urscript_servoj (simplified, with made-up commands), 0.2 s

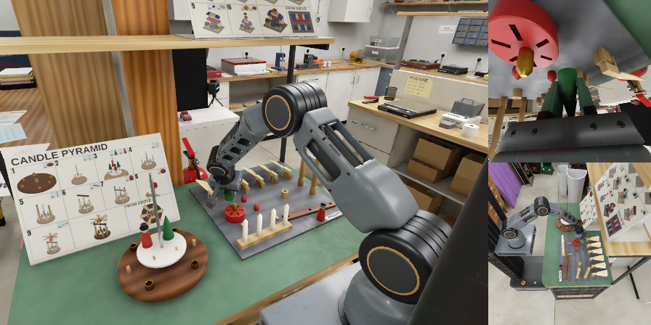R joints -12 50 87 -47 33 92, 641 42 77, 38 -33 -87, 67 74 1, 26. Torso joints 586. Base. Camera -103 389 622, 78 -42 -47, -47 -88 2
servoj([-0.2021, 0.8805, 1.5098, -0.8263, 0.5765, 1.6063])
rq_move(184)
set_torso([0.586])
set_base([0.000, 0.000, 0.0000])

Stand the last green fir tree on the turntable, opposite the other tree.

servoj([-0.2602, 0.7489, 1.6439, -0.8246, 0.6084, 1.6531])
rq_move(201)
